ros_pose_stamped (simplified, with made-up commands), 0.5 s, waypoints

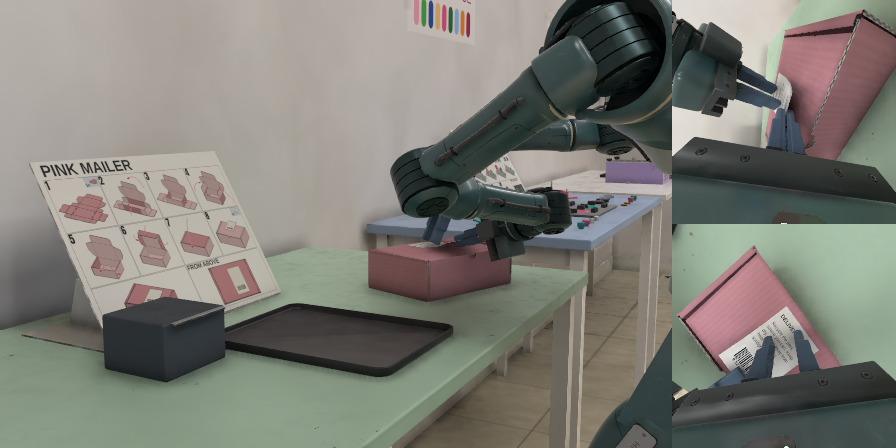R 535 -43 93, 19 34 -92, 87 -50 0, 28. L 456 -34 95, 94 -9 -34, -34 3 -94, 0. Base. Camera -392 1144 326, 70 -70 -14, -70 -71 -1
right_pose: {position: {x: 0.5349, y: -0.0428, z: 0.0931}, orientation: {x: -0.849, y: -0.491, z: -0.169, w: 0.101}}
right_gripper: {position: 0.0282}
left_pose: {position: {x: 0.4561, y: -0.0341, z: 0.0954}, orientation: {x: -0.551, y: 0.605, z: -0.425, w: 0.386}}
left_gripper: {position: 0.0001}
base: {forward: 0.0000, left: 0.0000, turn_left: 0.000}

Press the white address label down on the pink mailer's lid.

right_pose: {position: {x: 0.5345, y: -0.0431, z: 0.0866}, orientation: {x: -0.849, y: -0.491, z: -0.168, w: 0.100}}
right_gripper: {position: 0.0280}
left_pose: {position: {x: 0.4555, y: -0.0347, z: 0.0974}, orientation: {x: -0.552, y: 0.606, z: -0.424, w: 0.385}}
left_gripper: {position: 0.0121}
